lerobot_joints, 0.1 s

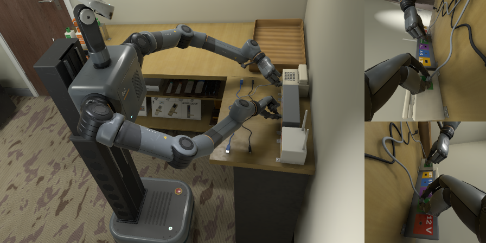R joints 61 12 -81 63 -7 -25 32, 669 186 51, 74 0 -67, 19 96 21, 1, tips 16 34 123, 24 57 124, 6 45 64, -14 43 56. L joints 41 66 -68 52 -2 48 23, 684 413 51, 70 -7 -71, -14 96 -23, 0, tips 15 -35 123, 24 -58 125, 6 -45 64, -14 -42 57. Torso joints 633. Base. Camera 560 -811 1002, -22 68 -70, 97 18 -14
{"right_j1.pos": 60.8, "right_j2.pos": 11.9, "right_j3.pos": -81.4, "right_j4.pos": 62.6, "right_j5.pos": -7.4, "right_j6.pos": -24.5, "right_j7.pos": 32.4, "right_grip.pos": 1, "right_thumb_x.pos": 15.9, "right_thumb_y.pos": 33.6, "right_thumb_z.pos": 122.9, "right_index_x.pos": 24.4, "right_index_y.pos": 56.9, "right_index_z.pos": 124.3, "right_middle_x.pos": 5.6, "right_middle_y.pos": 44.7, "right_middle_z.pos": 63.6, "right_ring_x.pos": -13.5, "right_ring_y.pos": 42.7, "right_ring_z.pos": 56.4, "left_j1.pos": 40.8, "left_j2.pos": 65.8, "left_j3.pos": -67.9, "left_j4.pos": 51.7, "left_j5.pos": -2.4, "left_j6.pos": 47.5, "left_j7.pos": 23.4, "left_grip.pos": 0, "left_thumb_x.pos": 15.2, "left_thumb_y.pos": -34.7, "left_thumb_z.pos": 122.9, "left_index_x.pos": 24.5, "left_index_y.pos": -57.9, "left_index_z.pos": 124.9, "left_middle_x.pos": 5.6, "left_middle_y.pos": -45.3, "left_middle_z.pos": 63.7, "left_ring_x.pos": -13.5, "left_ring_y.pos": -42.5, "left_ring_z.pos": 57.1, "t1.pos": 632.7, "forward.pos": 0.0, "left.pos": 0.0, "turn_left.pos": 0.0}

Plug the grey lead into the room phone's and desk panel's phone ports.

{"right_j1.pos": 61.4, "right_j2.pos": 10.3, "right_j3.pos": -81.1, "right_j4.pos": 58.0, "right_j5.pos": -7.2, "right_j6.pos": -21.9, "right_j7.pos": 32.1, "right_grip.pos": 1, "right_thumb_x.pos": 21.1, "right_thumb_y.pos": 62.4, "right_thumb_z.pos": 110.8, "right_index_x.pos": 22.4, "right_index_y.pos": 30.4, "right_index_z.pos": 109.6, "right_middle_x.pos": 5.6, "right_middle_y.pos": 44.8, "right_middle_z.pos": 63.5, "right_ring_x.pos": -13.5, "right_ring_y.pos": 42.7, "right_ring_z.pos": 57.0, "left_j1.pos": 41.8, "left_j2.pos": 64.4, "left_j3.pos": -68.6, "left_j4.pos": 49.3, "left_j5.pos": -2.4, "left_j6.pos": 48.4, "left_j7.pos": 23.5, "left_grip.pos": 0, "left_thumb_x.pos": 20.4, "left_thumb_y.pos": -60.5, "left_thumb_z.pos": 112.1, "left_index_x.pos": 22.5, "left_index_y.pos": -32.2, "left_index_z.pos": 112.1, "left_middle_x.pos": 5.6, "left_middle_y.pos": -45.4, "left_middle_z.pos": 63.7, "left_ring_x.pos": -13.5, "left_ring_y.pos": -42.5, "left_ring_z.pos": 57.0, "t1.pos": 632.7, "forward.pos": 0.1, "left.pos": 0.0, "turn_left.pos": 0.0}
